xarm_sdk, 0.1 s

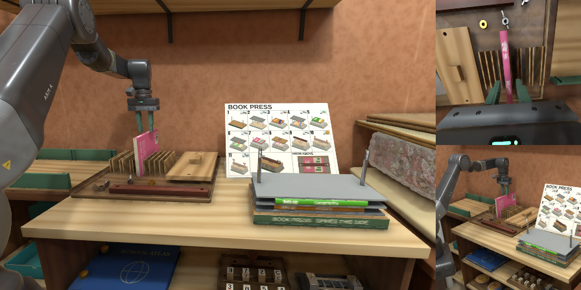R 652 366 969, 0 0 -100, -46 89 0, 32. Base. Camera 73 -326 1118, 83 51 -24, 52 -85 0
arm.set_servo_cartesian([652.4, 365.8, 968.8, -179.9, -0.3, -152.9])
arm.set_gripper_position(250)
base.move(0.0, 0.0, 0.0)

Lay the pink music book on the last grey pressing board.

arm.set_servo_cartesian([652.5, 365.9, 951.7, -179.9, -0.1, -152.9])
